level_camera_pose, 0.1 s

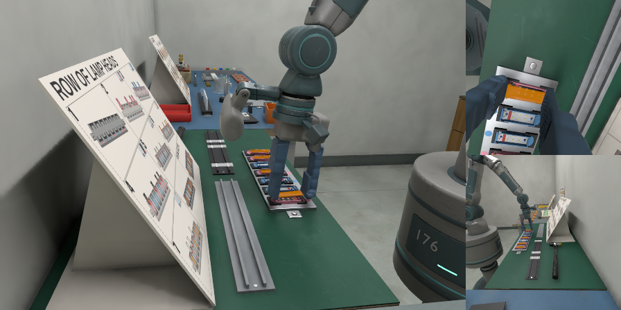R 88 278 559, -12 99 -2, -98 -12 -14, 48. Base. Camera 310, 1 35 94, 100 -2 0
R522570390488599498402488486048 B500500500

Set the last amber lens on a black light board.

R522570390488599498402488486046
